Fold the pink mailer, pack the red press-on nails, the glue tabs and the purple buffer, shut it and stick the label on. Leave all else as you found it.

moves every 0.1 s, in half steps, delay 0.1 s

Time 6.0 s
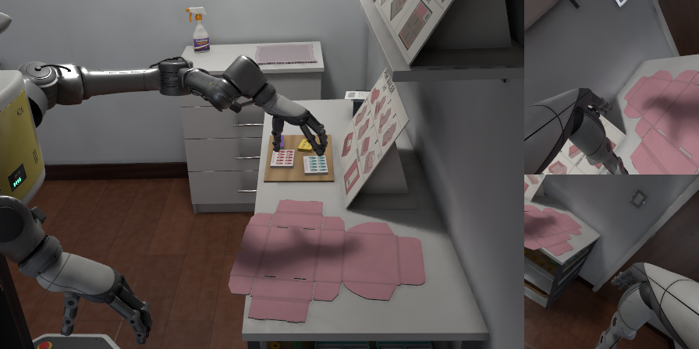C528 R426655424500600500600500493104t509490633i525612635m507613635r489613631e324561426 L510662583509600505406506533104t509510633i525388635m506387635r489387631e428635658

L465512530496474534500
L471506523498482526500
L479504516499488516500
L489500509500494508500
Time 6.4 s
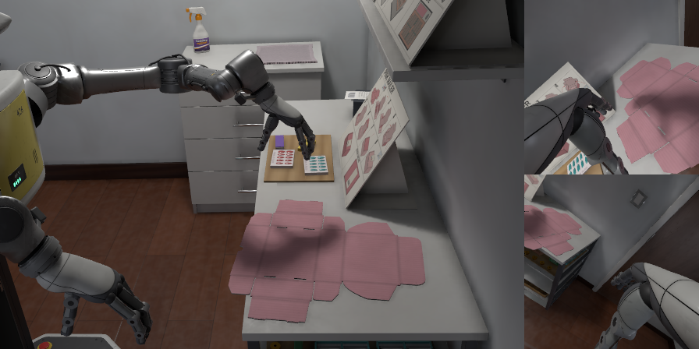C528 R426655423500600500600500493104t509490633i525612635m507613635r489613631e324561426 L503664587489599502402489519104t509510633i525388635m506387635r489387631e428633659

L496498504500498503500
hold
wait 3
L497498503
L496496504
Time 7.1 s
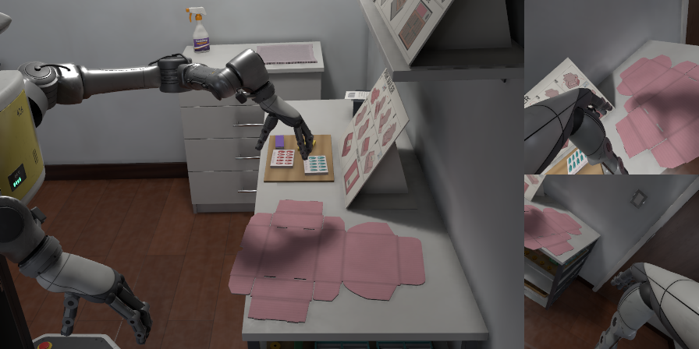C528 R426655423500600500600500493104t509490633i525612635m507613635r489613631e324561426 L503664588488599502402488518104t509510633i525388635m506387635r489387631e428633658

hold
hold
hold
Re498512493
Re492522485
